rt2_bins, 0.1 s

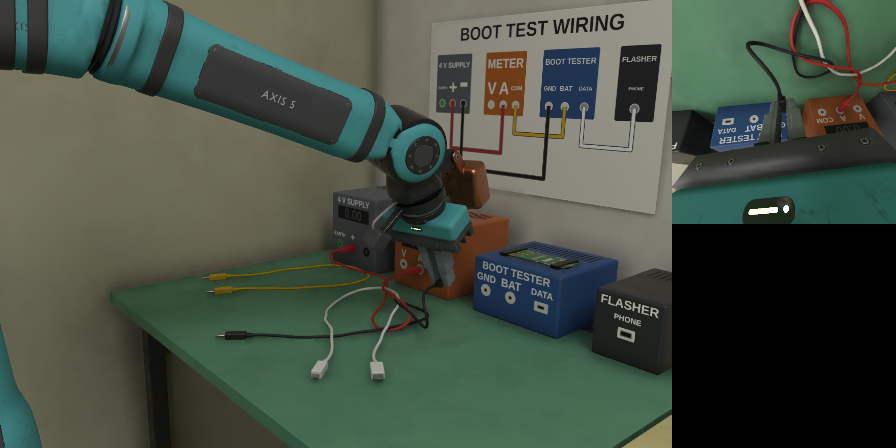R 617 128 77, 42 23 -87, -47 88 1, 9. Camera 153 -617 344, 36 91 -22, 93 -37 0

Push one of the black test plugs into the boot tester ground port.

0 135 129 124 128 128 119 254
